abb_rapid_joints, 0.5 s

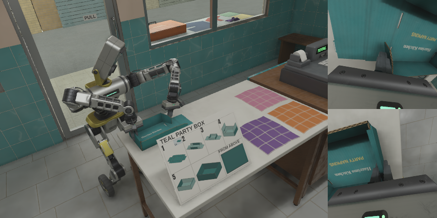R joints 127 14 -128 92 -51 67 65, 451 -65 879, 0 0 -100, -14 -99 0, 8. L joints 115 51 -113 99 117 -76 34, 444 201 877, -4 -25 -97, -15 -95 26, 0. Torso joints 267. Base. Camera 1429 -540 1732, -69 49 -54, 63 77 -10
T_ROB_R: MoveAbsJ [127.5,14.5,-128.2,91.9,-51.3,67.1,64.7], vmax, fine, tool0;
T_ROB_R: g_MoveTo 8.4;
T_ROB_L: MoveAbsJ [115.2,51.0,-112.9,99.5,117.5,-76.5,33.7], vmax, fine, tool0;
T_ROB_L: g_MoveTo 0.0;
Set_torso [266.6];
Set_base [0.0,0.0,0.0];

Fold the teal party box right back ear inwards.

T_ROB_R: MoveAbsJ [127.0,14.5,-128.5,92.1,-51.7,66.4,64.6], vmax, fine, tool0;
T_ROB_R: g_MoveTo 6.0;
T_ROB_L: MoveAbsJ [115.0,44.9,-112.8,99.2,118.4,-73.5,38.5], vmax, fine, tool0;
